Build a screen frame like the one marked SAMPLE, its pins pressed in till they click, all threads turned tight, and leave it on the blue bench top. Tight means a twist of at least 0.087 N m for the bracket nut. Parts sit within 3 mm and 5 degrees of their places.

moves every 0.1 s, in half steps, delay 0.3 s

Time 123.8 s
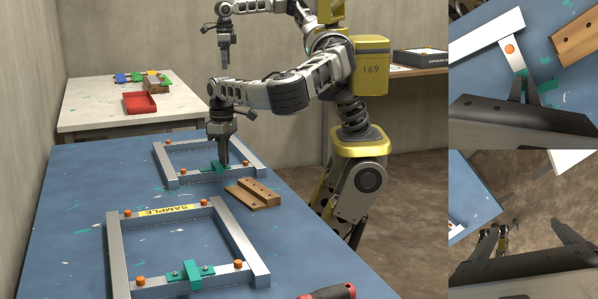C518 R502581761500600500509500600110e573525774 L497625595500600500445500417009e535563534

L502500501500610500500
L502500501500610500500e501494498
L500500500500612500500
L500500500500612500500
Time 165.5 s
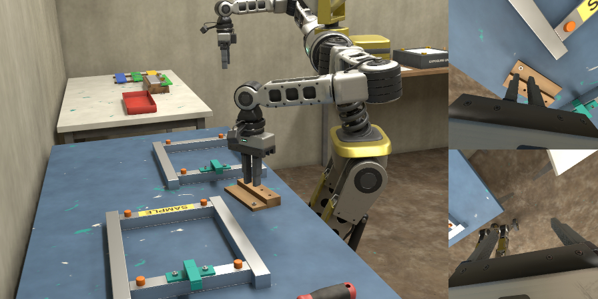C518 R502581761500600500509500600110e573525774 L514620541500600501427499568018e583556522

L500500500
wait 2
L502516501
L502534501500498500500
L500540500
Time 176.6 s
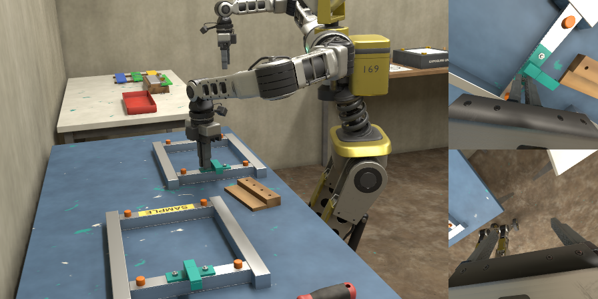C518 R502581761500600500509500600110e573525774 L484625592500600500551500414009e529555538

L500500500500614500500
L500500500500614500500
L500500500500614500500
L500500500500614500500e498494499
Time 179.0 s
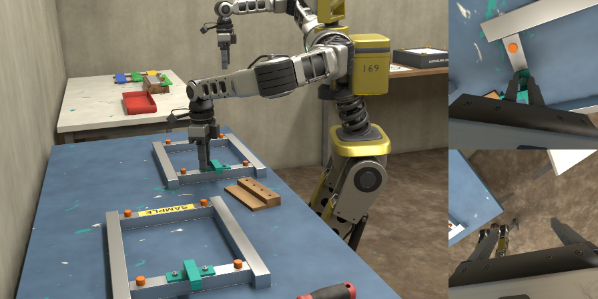C518 R502581761500600500509500600110e573524774 L484625592500600500528500596018e529554538

L500478500500390500500e503490499
L500480500500386500500
L500488500500386500500
L500494500500386500500
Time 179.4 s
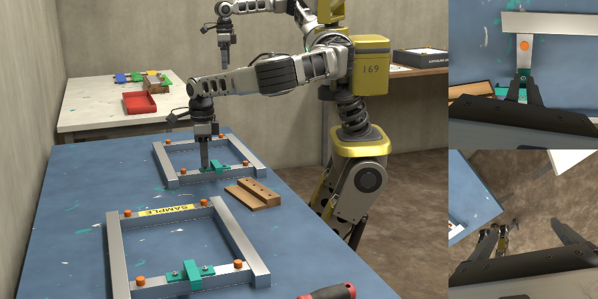C518 R502581761500600500509500600110e573524774 L484622592500600500475500597015e529553538

L500500500500386500500
L500502500500386500500e500498500
L500500500500386500500
L500500500500386500500
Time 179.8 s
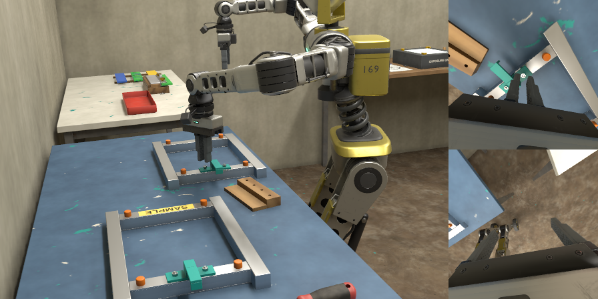C518 R502581761500600500509500600110e573524774 L484620592500600500412500547015e529553538

L500500500500386500500
L500500500500386500500e503498499
L500500500500386500500
L500500500500386500500
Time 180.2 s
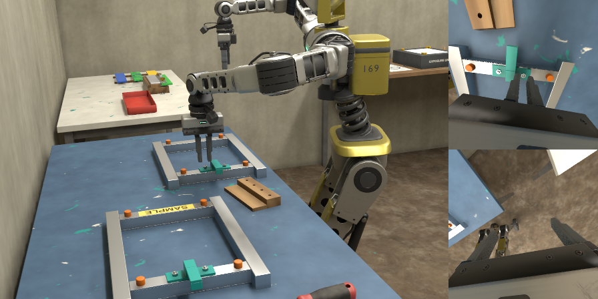C518 R502581761500600500509500600110e573524774 L484621592500600500406500465015e529553538

L500500500500386500500
L500502500500386500500e499494502
L500508500500386500500
L499516502500386500500
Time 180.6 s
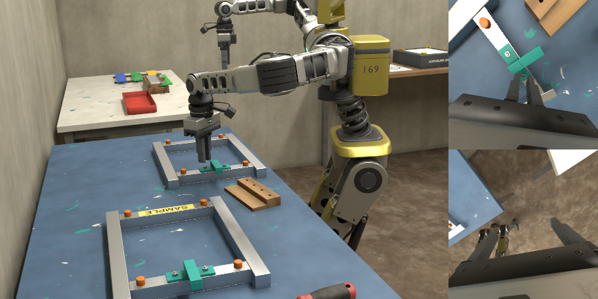C518 R502581761500600500509500600110e573525774 L484621592500600500463500407015e530553538

L500522500500386500500
L500522500500392500500
L500512500500432500500
L500504500500474500485
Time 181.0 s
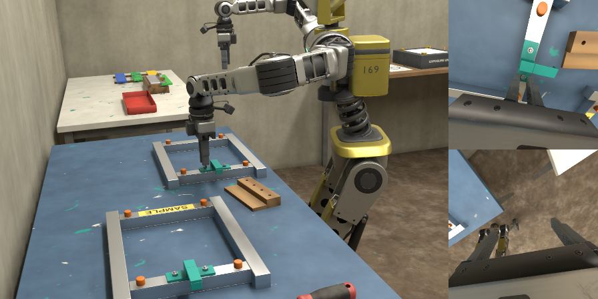C518 R502581761500600500509500600110e573525774 L484623592500600500535500406015e529553538

hold
hold
hold
L500500500500508500500
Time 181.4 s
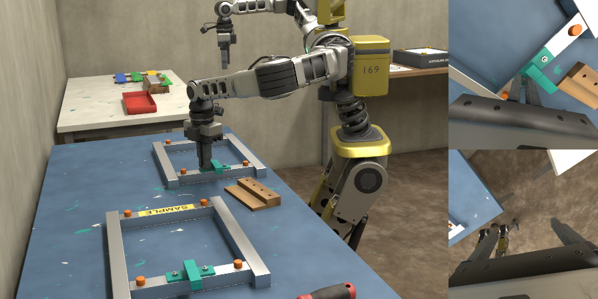C518 R502581761500600500509500600110e573525774 L484625592500600500570500428009e529555538

L500500500500548500500
L500500500500590500500e498496499
L500500500500610500500
L500500500500612500500
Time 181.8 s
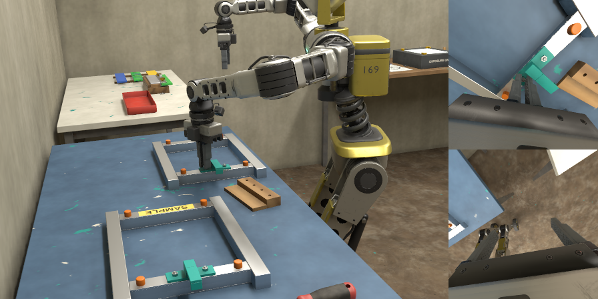C518 R502581761500600500509500600110e573525774 L484625592500600500565500424009e529555538

L500500500500614500500e498498499
L500500500500614500500
L500500500500614500500
L500500500500614500500e498496499
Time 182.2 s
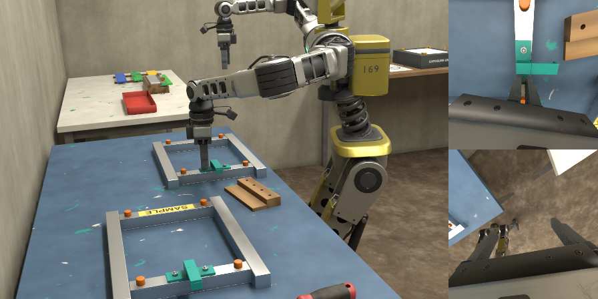C518 R502581761500600500509500600110e573524774 L484625592500600500481500402009e529554538

L500500500500614500500
L500500500500614500500
L500500500500614500500
Re501500498 L500500500500614500500e500494500
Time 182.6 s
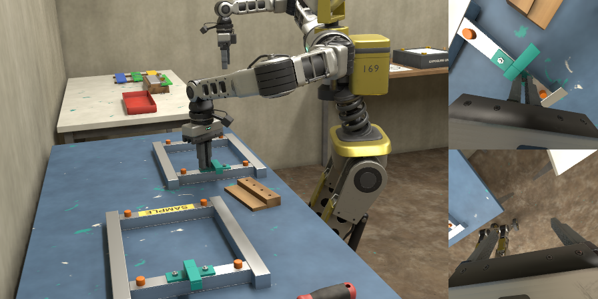C518 R502581761500600500509500600110e573524774 L484625592500600500420500440009e529554538

L500500500500614500500
L500500500500614500500
L500500500500614500500
L500500500500614500500
